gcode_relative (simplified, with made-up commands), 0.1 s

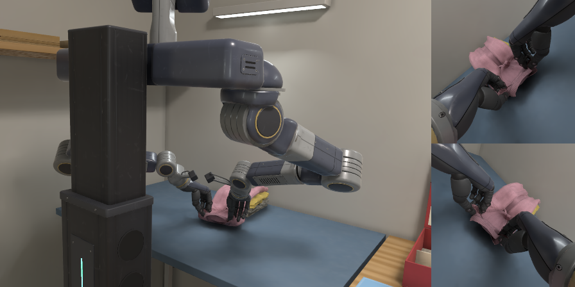R 437 83 37, 3 17 -98, 85 52 12, 0, tips 16 47 121, 18 60 126, 3 56 124, -13 53 121, -28 55 109. L 413 186 35, 9 -13 -99, -98 15 -11, 0, tips 18 -46 121, 22 -62 126, 3 -60 124, -12 -55 122, -28 -57 109. Base. Camera -547 -612 484, 78 61 -16, 62 -78 4

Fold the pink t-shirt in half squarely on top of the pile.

T1 G91 G1 X0.0 Y0.1 Z3.0 A0.2 B0.2 C0.0 S0.0
T1 M100 (thumb) -0.3 1.3 -0.9
T1 M100 (middle) 0.1 -1.0 0.4
T1 M100 (ring) 0.0 -0.9 0.0
T2 G91 G1 X0.5 Y0.1 Z2.5 A-0.2 B-0.2 C-0.2 S0.0
